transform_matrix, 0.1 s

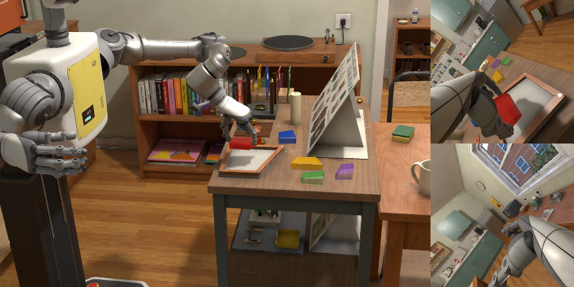R 297 -467 343, 83 55 -10, 55 -84 -3, 104, tips 9 -10 133, 25 112 135, 7 113 135, -11 113 131. L 537 153 77, 6 21 -98, -99 16 -2, 46, tips 12 -9 134, 17 -94 136, 7 -48 68, -11 -47 60. Base. Camera 820 -1454 827, -20 88 -42, 98 20 -5
right matrix: 0.101 0.549 0.830 0.297 0.034 -0.835 0.549 -0.467 0.994 -0.027 -0.103 0.343; gripper: 0.104; thumb: 0.009 -0.010 0.133; index: 0.025 0.112 0.135; middle: 0.007 0.113 0.135; ring: -0.011 0.113 0.131
left matrix: -0.154 -0.987 0.055 0.537 -0.965 0.162 0.205 0.153 -0.211 -0.022 -0.977 0.077; gripper: 0.046; thumb: 0.012 -0.009 0.134; index: 0.017 -0.094 0.136; middle: 0.007 -0.048 0.068; ring: -0.011 -0.047 0.060
base: 0.000 0.000 0.000

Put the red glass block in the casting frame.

right matrix: 0.099 0.549 0.830 0.297 0.035 -0.835 0.549 -0.466 0.994 -0.026 -0.102 0.343
left matrix: -0.175 -0.983 0.059 0.534 -0.964 0.184 0.195 0.146 -0.202 -0.022 -0.979 0.059; gripper: 0.031; thumb: 0.013 -0.030 0.132; index: 0.018 -0.074 0.135; ring: -0.011 -0.046 0.060
